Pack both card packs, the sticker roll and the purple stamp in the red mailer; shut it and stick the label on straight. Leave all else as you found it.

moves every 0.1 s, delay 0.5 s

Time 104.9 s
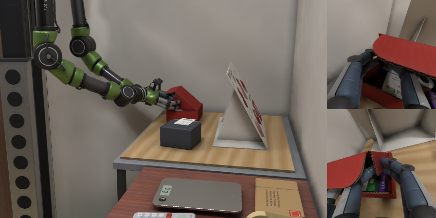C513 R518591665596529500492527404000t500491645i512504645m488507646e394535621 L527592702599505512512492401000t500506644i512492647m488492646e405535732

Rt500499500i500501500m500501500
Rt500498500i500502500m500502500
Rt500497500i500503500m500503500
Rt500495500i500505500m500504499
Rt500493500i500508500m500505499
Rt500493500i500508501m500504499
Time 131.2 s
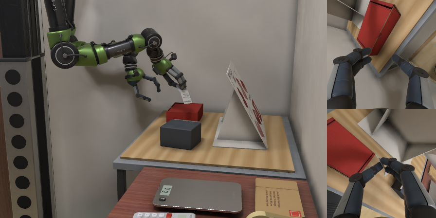C513 R521572659569572491542450424000t500496645i512506646m488514645e408535626 L489588698572567485432567471045t500532645i512469646m488470647e379532741

hold
hold
hold
hold
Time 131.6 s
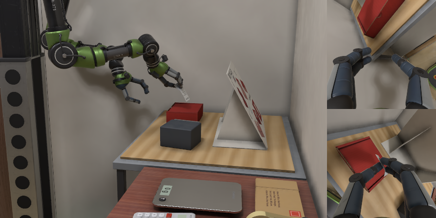C513 R519574677575564517558447439000t500496645i512506646m488514645e407535626 L477591706576565498442566452045t500532645i512469646m488470647e366527747

hold
hold
L499500499
hold
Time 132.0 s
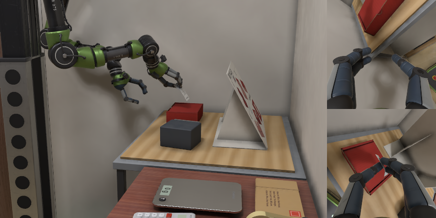C513 R519574679576562520560446441000t500496645i512506646m488514645e407535626 L476592707577564499444566450045t500532645i512469646m488470647e364527748

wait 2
R505508498499498498500
R510517497498496496500
R515524495498495495500
R515526496498495495500
R512525497499496497500
R507523498500498499500
R500519499501499502500
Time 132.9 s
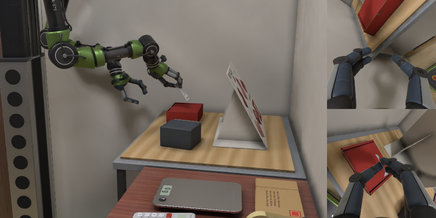C513 R519574679576562520560446441000t500496645i512506646m488514645e407535626 L476592707577564499444566450045t500532645i512469646m488470647e365527748

R493516500501500505500
R489515502501500507500
R488514502501500508500
R488515503502500508500
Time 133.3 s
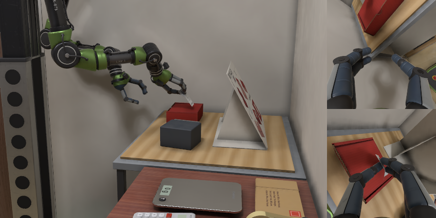C513 R524582678577559523560442445000t500496645i512506646m488514645e410534627 L476592707577564499444566450045t500532645i512469646m488470647e365527748

R489514502502500508500
R492510501
hold
hold
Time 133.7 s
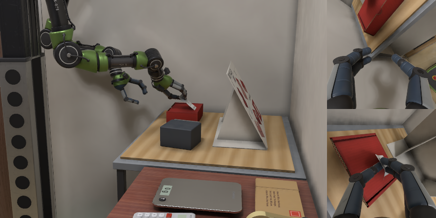C513 R523588678575562524563445445000t500496645i512506646m488514645e411534627 L476592707577564499444566450045t500532645i512469646m488470647e365527748

hold
hold
R504502497500493509500t500503499i500495499
R508504494500487519500t500501500i500498500m500499500
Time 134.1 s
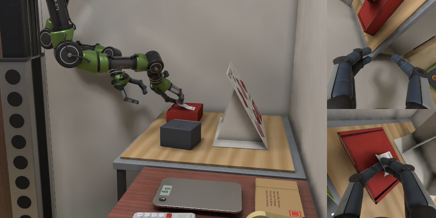C513 R520592679570567525567451444000t500496645i512506646m488514645e412534627 L476592707577564499444566450045t500532645i512469646m488470647e365527748

R512505493500480529500t500499500i500501500m500501500
R512506494500477535500t500498499i500502499m500503500
R511504496500477535500t500497499i500504499m500504500
R509502498500479532500t500495500i500505500m500505500
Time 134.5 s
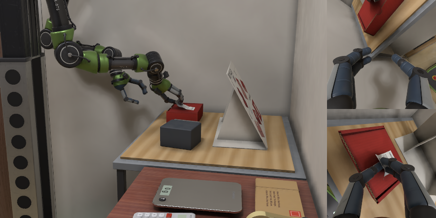C513 R520593679569568525567452444000t500496645i512506646m488514645e412534627 L476592707577564499444566450045t500532645i512469646m488470647e365527748

R505500499500482527500t500482500i500514500m500515501
R500501500500488519500t500471500i500521500m500529502
R497501501t500464499i500526500m500540503
R494500501t500464497m500547502
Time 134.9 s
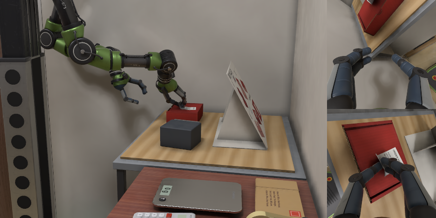C513 R522595677547581534585469457000t500495645i512507647m488515645e428530630 L475592707577564499444566450045t500532645i512469646m488470647e365527748

R492502501t500471497m500544500
R492504501t500495501m500534497
R494505501t500509503m500524497
R495504501t500513503m500512498
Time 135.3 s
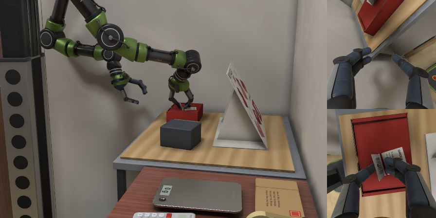C513 R524596677514590541597496475019t500481645i512519646m488517641e453517634 L476592707577564499444566450045t500532645i512469646m488470647e365526748

R495502500t500509501m500496502
R495502500m500490503
R495501500500500499500t500502500m500485504
R494498501497500494500m500480504
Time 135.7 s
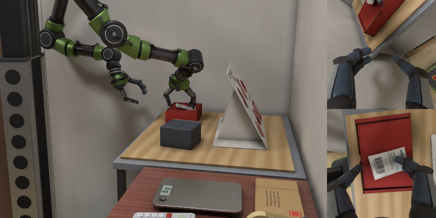C513 R522595678510591541597500477085t500447642i512537646m488560644e455516634 L475592707577564499444566450045t500532645i512469646m488470647e364526748

R494494501494501487500m500477504
R493489502491502480500m500477503
R494485502489503475500m500482501
R494483501488503473500m500494500
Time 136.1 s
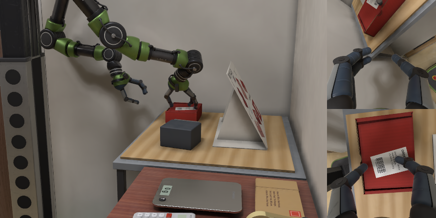C513 R522596678510591541597500477077t500460645i512538646m488570643e453517634 L476592707576564499444566450045t500532645i512469646m488470647e365527748

R495483501487503472500
R496484501488503473500m500499499
R497486501489502476500m500497500
R498489500m500496500
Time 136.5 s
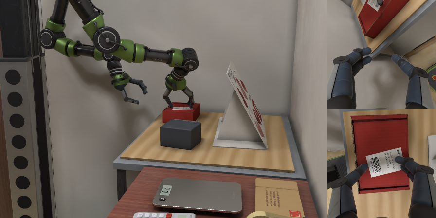C513 R521595678519591536597489477066t500461645i512538646m488549647e445522634 L476592707576564499444566450045t500532645i512469646m488470647e364527748

R498493500
hold
hold
R499499500500500499500
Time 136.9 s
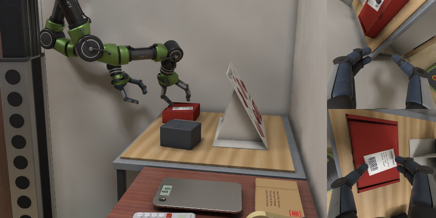C513 R520590678545586523589459478062t500461645i512538646m488542647e429529633 L475592707577564499444566450045t500532645i512469646m488470647e364526748

hold
hold
R500500499505499502500t500505500i500495500m500495500 L509498498503505499500
R502501499511498505500 L522496497506510499500
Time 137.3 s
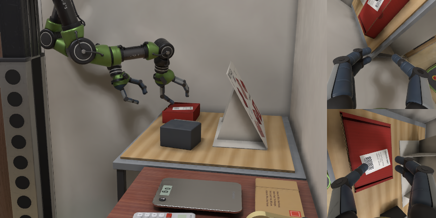C513 R520587678557580518582447480060t500461645i512538646m488538647e423531632 L476592707577564499444566450045t500532645i512469646m488470647e365527748

R504502498517497507500t500503500i500498500m500498500 L539493494511517498500
R506503498521497509500t500512498i500491499m500491499 L552490492514522498500
R506503497522496509500t500504500i500497500m500497500 L561488491516525497500
R506503497523496510500t500510498i500492499m500491499 L565487491517527497500
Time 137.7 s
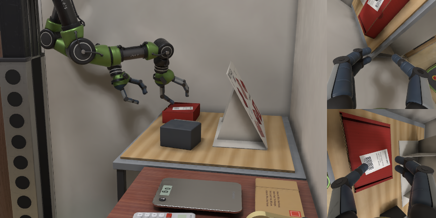C513 R520587678557580518582446480060t500461645i512538646m488538647e423532632 L476592707577564499444566451045t500532645i512469646m488470647e365527748

R506502498523496510500t500495501i500503500m500503500 L567486491517528497500
R506502498523496510500 L566486492517528497500
R506503498523496509500i500505501 L562489492516526498500
R505504498521497508500 L556493493514522498500
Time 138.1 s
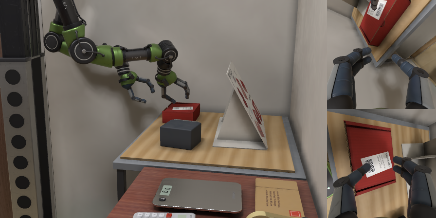C513 R521588678551580532586456474045t500469645i512531646m488531646e425531631 L487590705577563492438572468045t500532645i512469646m488470647e372530743

R504507499516498506500 L547500493511516498500
R502511499511499504500 L537507493507510499500
R500513499 L527513494
R499513500 L519515495
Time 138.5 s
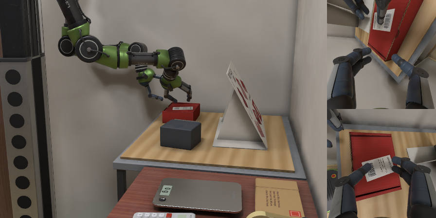C513 R523589678541575553591472469047t500468645i512532646m488532646e431529629 L507586702575563481436577500045t500532645i512469646m488470647e391534736

R498509500 L512514497
L506513499
hold
R499500500
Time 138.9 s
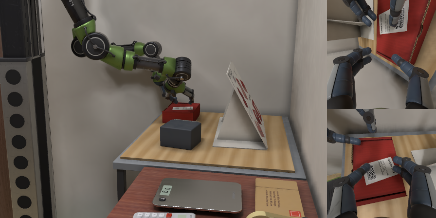C513 R525592678535567566593484467050t500466645i512533647m488533646e439526627 L522587699572564475439577520045t500532645i512469646m488470647e407535731

L499502500
hold
hold
Lt500503501
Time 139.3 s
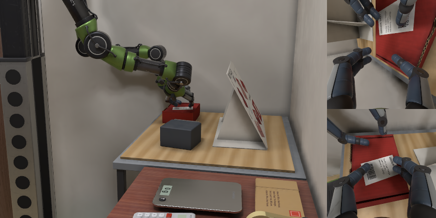C513 R525594678535566567593484467050t500466645i512533647m488533646e441525627 L526591698572564475439577521045t500532645i512469646m488470647e413534730

hold
R500501500 Lt500504501
R500503500
R500504500 Lt500505501
R499504500
hold
R499503500 Lt500506501
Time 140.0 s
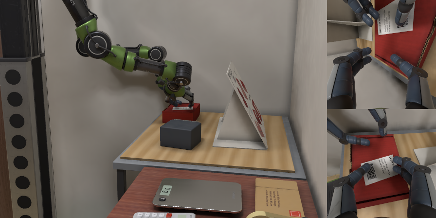C513 R525595678535566567593484467050t500466645i512533647m488533646e441525627 L526592698572565475439576521043t500530645i512469646m488470647e413534730

hold
hold
hold
R499503500500501501500 Lt500506502
R500503500500502502500 Lt500507502
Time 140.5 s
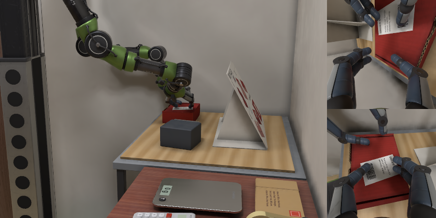C513 R525595678534566567593485467050t500466645i512533647m488533646e442525627 L526592698572565475439576521043t500530645i512469646m488470647e413534730

R500503500500505502500t500499501m500500501
R499503501500508502500 Lt500507501
R498503501500511501500
R498504501500512501500
R498504501500512501500m500502501
R498504500500510501500 Lt500508500
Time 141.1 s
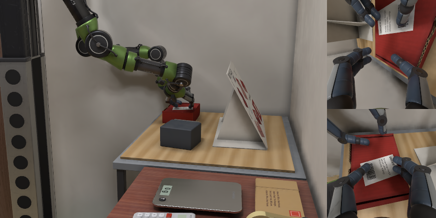C513 R525595678534566567593485466050t500466645i512533647m488533646e442525627 L526591698572564475439576521044t500531646i512469646m488470647e413534730

hold
R498503499500505501500t500500499
Rm500502500
Lt500508501
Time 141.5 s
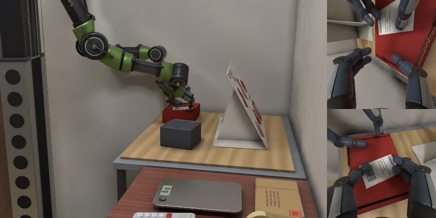C513 R525595679541566563589486457050t500465646i512533647m488532647e438526627 L526591698572564475439576521044t500531646i512469646m488470647e413534730

Rm500503500
R498503499
R498502499500500501500t500496501i500504500m500507501
R495496497496496500500t500487500i500513500m500517500
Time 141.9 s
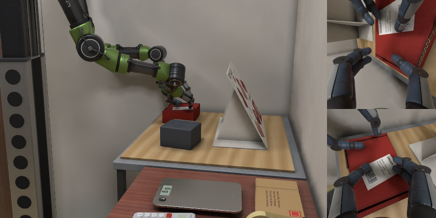C513 R525595679545566560586485451050t500465646i512533647m488532647e435528627 L526591698572564475439577521044t500531645i512469646m488470647e414534730

R492490495492491498500t500478500i500521500m500529499
R488486494486485496500t500468499i500526500m500531498
R486485493482480494500m500517499 Lt500508502
R483488492479476493500t500490499m500505500
R481492491476473492500
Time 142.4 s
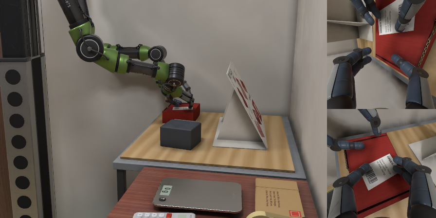C513 R525595679546566560586485451053t500464645i512535647m488534647e434528627 L526591698572564475439577521045t500531645i512469646m488470647e413534730

R480495491475472492500t500503501
R479496490475472491500 Lt500508501
R479496491475472491500
R479497491475472491500
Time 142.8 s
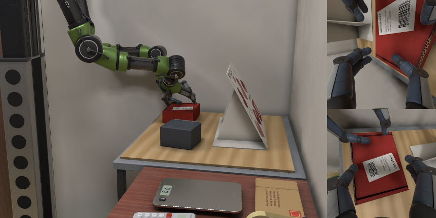C513 R522592677540572557591476467112t500434645i512561647m488565646e432529627 L526591698572564475439576521045t500532645i512469646m488470647e413534730

R480499491476473492500
R482503492477475493500
R483510493479478493500
R485516494482480494500
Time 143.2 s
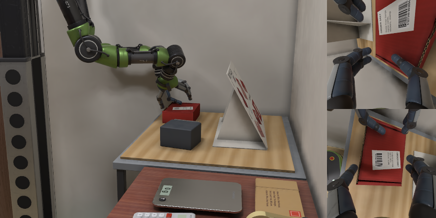C513 R516591674531582548593463502110t500436646i512563647m488563646e431529629 L526591698572564475439576521045t500532646i512469646m488470647e413534730

R487521495485483495500 L499504500
R490523495488487496500 L499505500
R493523497492491497500 Lt500508500
R496521498 L499506500
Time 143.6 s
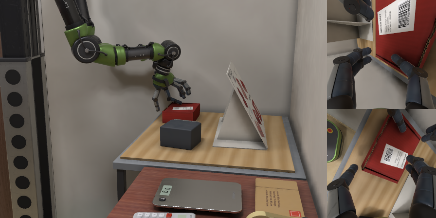C513 R510591671527590534584460537110t500436646i512563647m488563646e428530631 L526591698572564475439576521045t500532646i512469646m488470647e413534730

R498518499 L499506500t500509501
R499513500 Lt500510501
R499508500
L499505500t500511502
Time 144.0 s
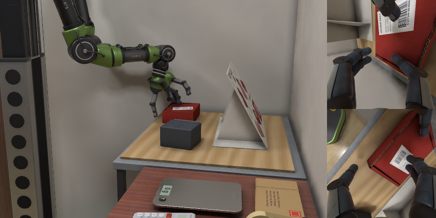C513 R506597669527593525574464557110t500436646i512563647m488563646e425531633 L526591698572564475439576521044t500531646i512469646m488470647e413534730

hold
Lt500512502
hold
Ri500499500 Lt500513502
